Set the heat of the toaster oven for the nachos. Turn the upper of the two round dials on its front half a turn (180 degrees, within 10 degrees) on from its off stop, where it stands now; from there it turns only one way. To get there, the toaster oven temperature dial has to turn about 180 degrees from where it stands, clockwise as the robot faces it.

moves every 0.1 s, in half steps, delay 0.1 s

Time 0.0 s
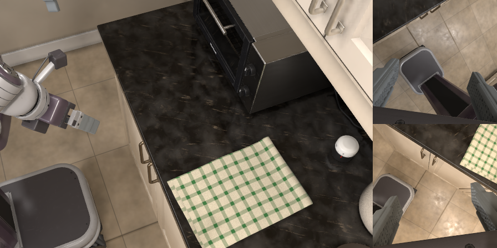C559 R450690365532590531588484455094e380599370 L434693452520590462466471411094e370599457

hold
R511504505495492497500
R528512510489482493500
R547520518480470489500 L500498500
R564528525473458484500
R573532530469452480500
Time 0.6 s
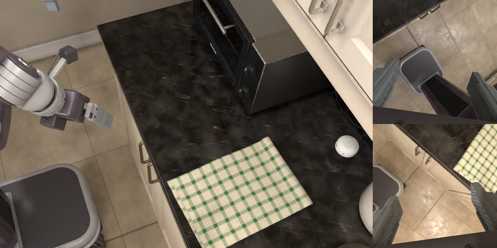C559 R458693368532591526593475474094e385599367 L434693451520590462466471411094e370599457

R577532532467452478500
R575530534466454476500
R574530538468456474500
R576530540468456472500
R574528540466456471500
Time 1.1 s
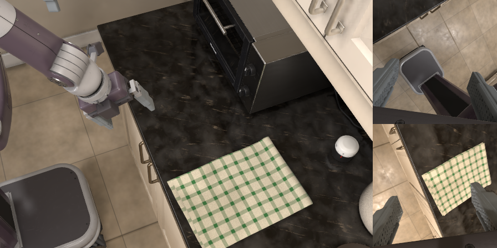C559 R479703377542590513586456526094e406600365 L435693452520590462466471411094e370599457

R575528542466456471500
R575528544468458470500
R577526546467458466500
R573526548467458466462
R571526549467460466500
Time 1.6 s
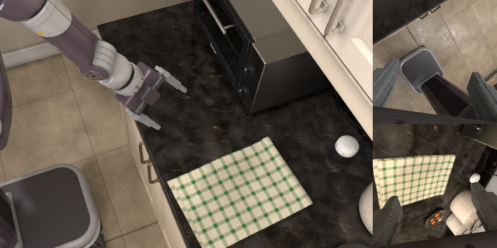C559 R500712388561579507553453571094e426607373 L435693452520590462466471411094e370599457

R569526547467462464500
R567526547468462462500
R567524547468462460500
R563524548468464460500
R562524550468464458500
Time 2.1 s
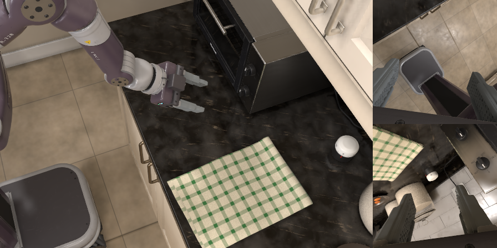C559 R520720401581557511509469595056e444622383 L435693452520590462466471411094e370599457

R560524550470466456500
R557520549471468454500
R551520547471470454500
R547520546471472452500e549594515 Le502500498
R540516543475476453500
